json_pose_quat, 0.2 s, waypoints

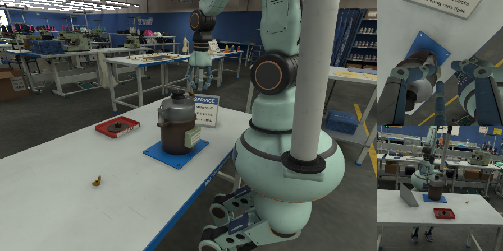R 250 -141 248, 0 0 -100, -99 12 0, 39, tips 0 -19 142, 27 16 147, -28 16 147. Base. Camera 18 650 467, 29 -85 -44, -94 -34 3
{"arm": {"position": [0.250, -0.141, 0.248], "rotation": [0.001, -0.662, 0.750, -0.001], "gripper": 0.039, "thumb": [0.000, -0.019, 0.142], "index": [0.027, 0.016, 0.147], "middle": [-0.028, 0.016, 0.147]}, "base": [0.000, 0.000, 0.000]}

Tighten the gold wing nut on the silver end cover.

{"arm": {"position": [0.257, -0.126, 0.286], "rotation": [0.001, -0.681, 0.732, -0.001], "gripper": 0.041, "thumb": [0.000, -0.025, 0.144], "index": [0.027, 0.016, 0.146]}}
